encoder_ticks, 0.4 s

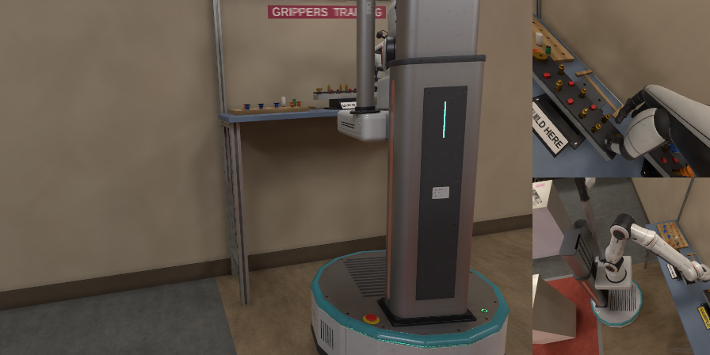R joints 22 9 112 35 47 -92, 613 -86 957, 4 2 -100, 89 45 5, 15, tips 35 39 177, 30 93 178, 8 57 91, -14 54 84, -30 54 77. Torso joints 455. Base. Camera -1214 513 934, 98 -4 -21, -5 -100 -5
2293,2149,3324,2445,2584,997,15,35,39,177,30,93,178,8,57,91,-14,54,84,-30,54,77,455,0,0,2048

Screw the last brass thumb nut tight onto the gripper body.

2326,2111,3371,2454,2601,951,13,31,39,177,30,92,178,8,56,92,-14,54,83,-30,54,77,455,0,0,2048
